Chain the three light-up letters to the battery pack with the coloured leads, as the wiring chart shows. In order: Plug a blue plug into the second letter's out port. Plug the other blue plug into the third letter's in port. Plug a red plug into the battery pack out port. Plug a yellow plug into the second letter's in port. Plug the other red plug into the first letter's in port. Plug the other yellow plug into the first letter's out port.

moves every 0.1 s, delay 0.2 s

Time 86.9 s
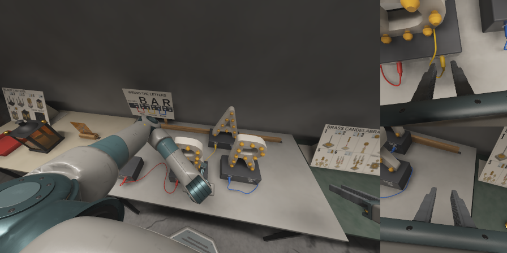C545 R644632298505571571600498495033e649574166 L509675315505593537599500487034e449603352

L519444493495499501500e532454513
L518451494495499501500e525462509
L514462494e521465508
L508476496497500500500e513474505
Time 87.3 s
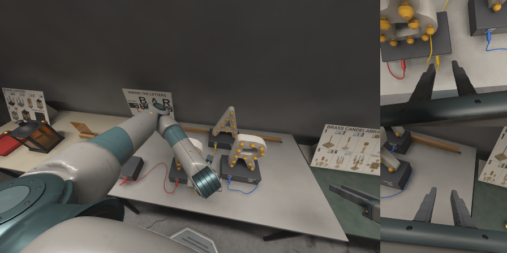C545 R644632298505571571600498495033e649574166 L515658312504594533599500488039e460589357

hold
hold
hold
hold
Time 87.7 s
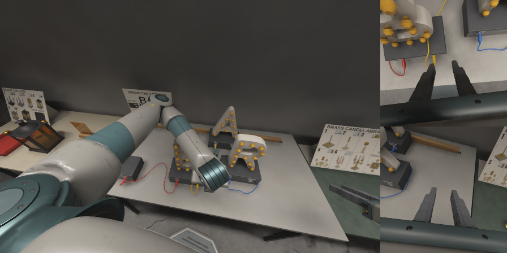C545 R644632298505571571600498495033e649574166 L518651311504595530599500488039e465580359

hold
hold
hold
hold
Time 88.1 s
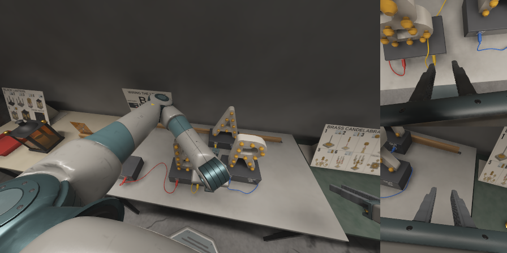C545 R644632298505571571600498495033e649574166 L518651311504595530599500488039e465579359

hold
hold
hold
hold
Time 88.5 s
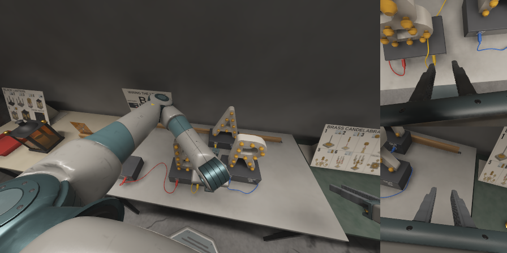C545 R644632298505571571600498495033e649574166 L518651311504595530599500488039e465579359

done
